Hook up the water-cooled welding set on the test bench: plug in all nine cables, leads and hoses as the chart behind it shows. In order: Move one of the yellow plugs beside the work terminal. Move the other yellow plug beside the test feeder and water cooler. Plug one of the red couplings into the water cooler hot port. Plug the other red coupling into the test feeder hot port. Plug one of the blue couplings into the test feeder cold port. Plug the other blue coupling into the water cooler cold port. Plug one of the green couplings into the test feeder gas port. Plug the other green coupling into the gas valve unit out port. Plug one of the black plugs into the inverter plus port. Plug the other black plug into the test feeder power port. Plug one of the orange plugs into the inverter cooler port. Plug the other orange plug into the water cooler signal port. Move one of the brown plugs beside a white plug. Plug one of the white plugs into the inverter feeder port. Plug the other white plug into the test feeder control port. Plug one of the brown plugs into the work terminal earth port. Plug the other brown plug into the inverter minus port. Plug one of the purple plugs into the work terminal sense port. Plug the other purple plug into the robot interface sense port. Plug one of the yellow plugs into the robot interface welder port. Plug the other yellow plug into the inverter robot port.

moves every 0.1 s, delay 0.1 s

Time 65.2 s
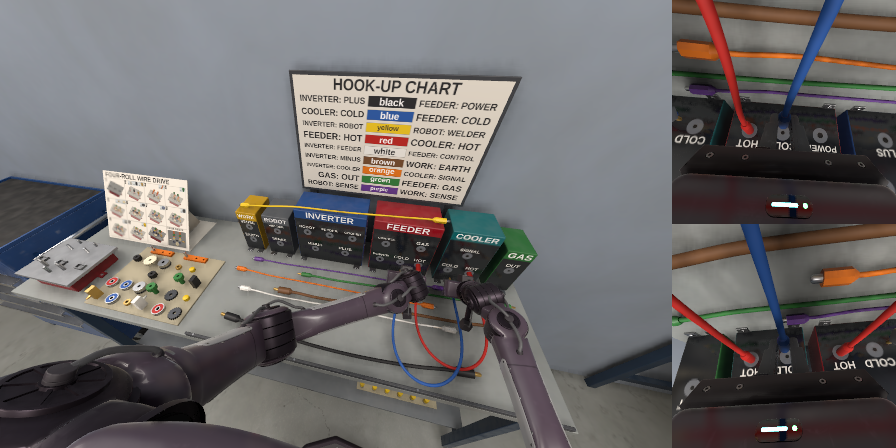C541 R596665360515574565403499523016e574622235 L555665369515574565403500523016e464610298

R500498512 L500498512
R500497517 L501498516
R501498515 L501499514
R501498510 L501498511
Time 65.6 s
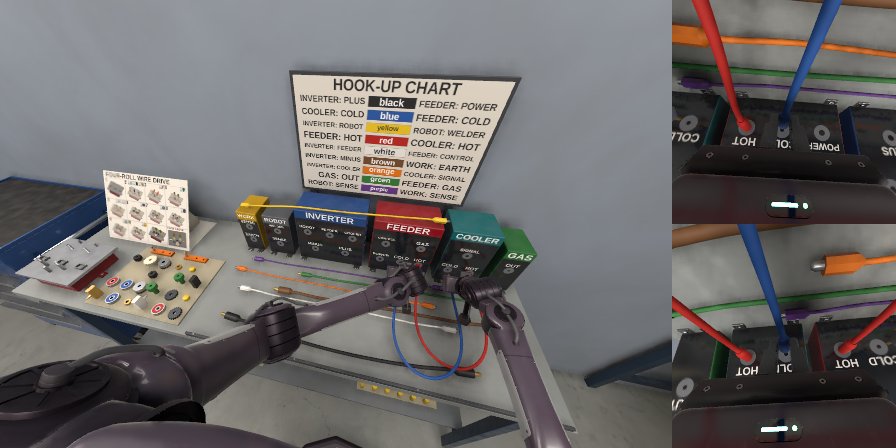C541 R597665365514574565403499523016e574621239 L555665374515574565403500523016e467609299

R501498508 L501497508
R501498507 L500498507
R501498508 L500498507
R501499509 L500499509
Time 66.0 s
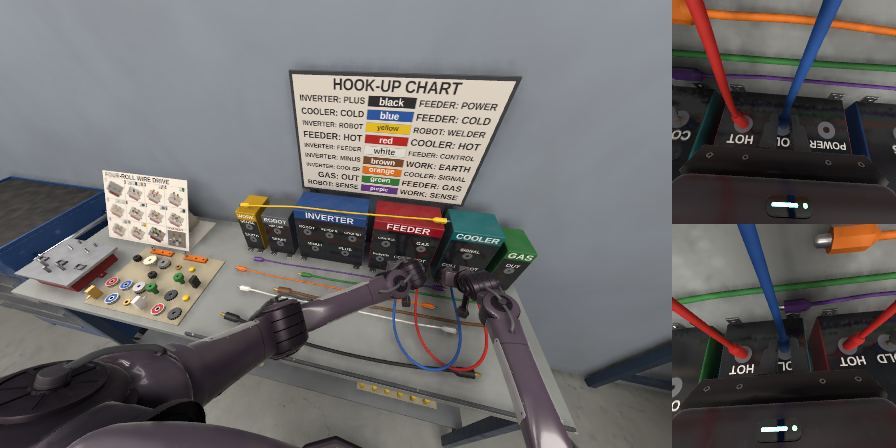C541 R598665369514574565403499522016e574619244 L557665379515575565403500523016e470606299

R501499511 L501499512
R502499513 L501499514
R502499513 L501499514
R502499514 L502499515
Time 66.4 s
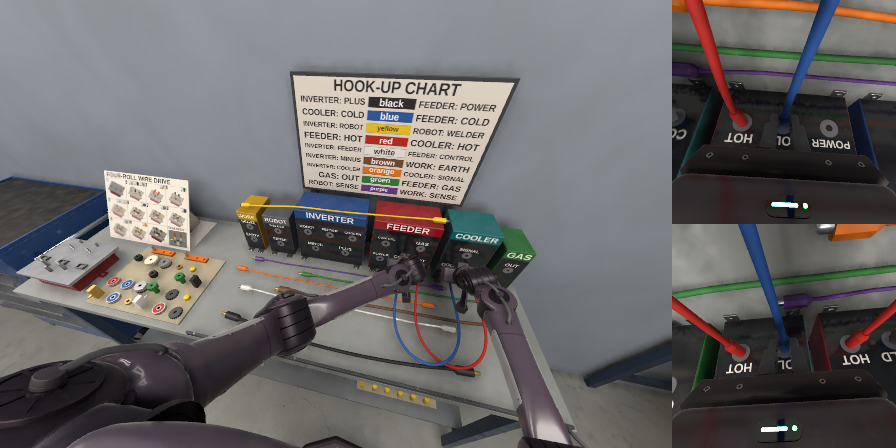C541 R599665373514575564403499522016e575617250 L558665383515575564403499523016e474604302

hold
hold
hold
L500499509
R501499507 L500499507
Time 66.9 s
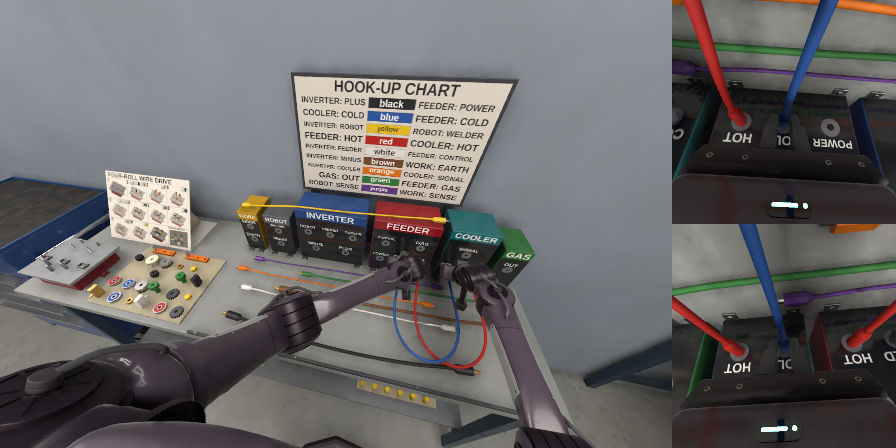C540 R599665375514576564403499523016e575616253 L558665385514576564403499523016e477602303

R500499504 L499499505
R500499502 L499499503
R499499502 L498498502
hold
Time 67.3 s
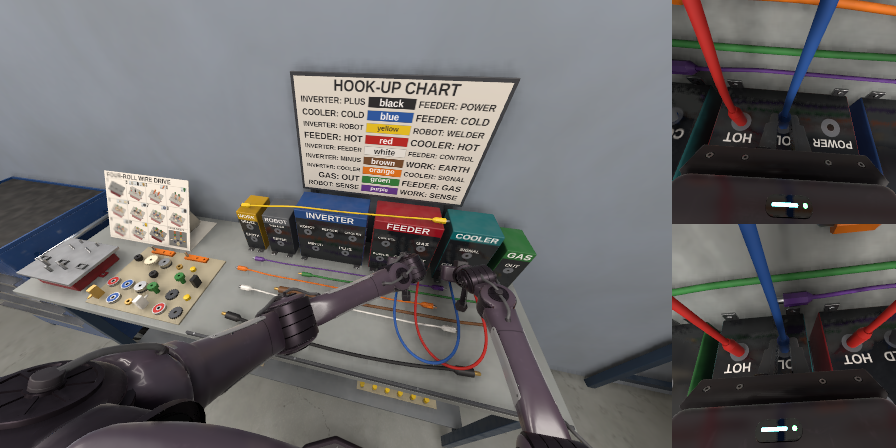C541 R599665374514575564403499523016e575617250 L558665383515575564403500523016e475603301

hold
R499499501 L498498501
R499499501501500500513 L498499501502499499513
R499499500
